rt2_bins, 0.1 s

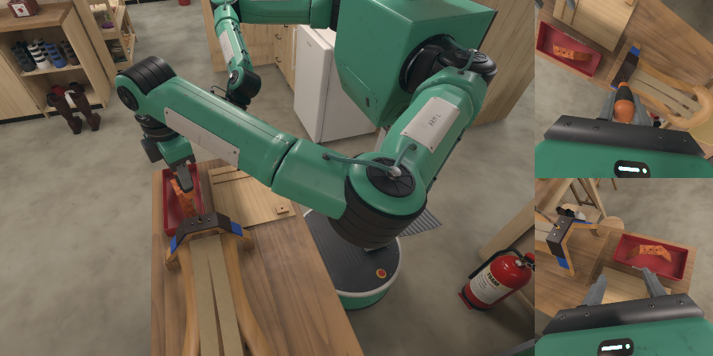R 576 1 237, 57 31 -76, 47 -88 0, 66. L 657 230 368, -1 -1 -100, -33 94 0, 29. Base. Camera 583 676 798, -16 -67 -73, -96 26 -3

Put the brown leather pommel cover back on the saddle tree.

0 128 128 128 128 128 128 103 128 128 128 127 128 91 224 128 128 128
